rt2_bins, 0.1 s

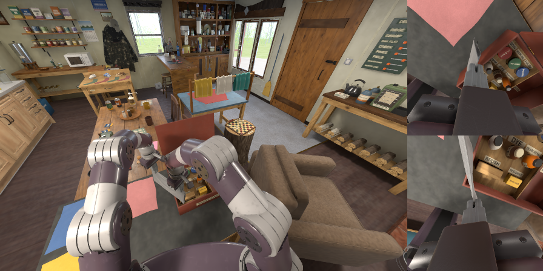R 402 62 249, 0 0 -100, 77 -64 0, 3. L 532 205 252, -1 -1 -100, 77 -64 0, 2. Base. Camera 28 -8 894, 77 -10 -63, -13 -99 0

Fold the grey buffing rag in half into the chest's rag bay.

0 128 128 128 128 128 128 243 128 128 128 128 128 128 255 135 126 116
